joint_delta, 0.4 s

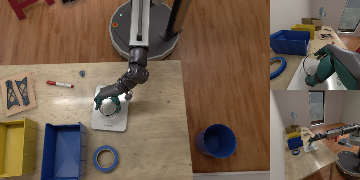R joints -49 91 231 -45 -68 119, 683 543 100, 44 38 -81, 66 -75 0, 73, tips 14 1 123, 21 93 122, 4 86 123, -13 84 120, -28 83 106. Torso joints 528. Camera 701 768 1003, -18 -23 -96, -79 61 0

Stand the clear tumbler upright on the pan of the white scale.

R500497500499502502485t500523498i499488502m501490499r500498500l500500500
